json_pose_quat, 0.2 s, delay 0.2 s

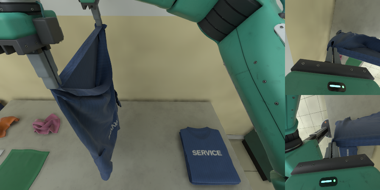R 340 187 1534, -18 0 -98, 98 0 -18, 2. L 723 183 1535, 24 0 -97, -97 0 -24, 4. Base. Head 0 46. Camera 138 2 1703, 69 0 -72, 0 -100 0
{"right": {"position": [0.340, 0.187, 1.534], "rotation": [0.063, -0.703, -0.705, 0.062], "gripper": 0.002}, "left": {"position": [0.723, 0.183, 1.535], "rotation": [0.084, -0.701, 0.703, -0.085], "gripper": 0.004}, "base": [0.000, 0.000, 0.000], "head": [-0.002, 0.799]}

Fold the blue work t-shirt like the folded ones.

{"right": {"position": [0.340, 0.188, 1.552], "rotation": [0.065, -0.703, -0.706, 0.063]}, "left": {"position": [0.724, 0.182, 1.552], "rotation": [0.085, -0.701, 0.703, -0.086], "gripper": 0.003}}
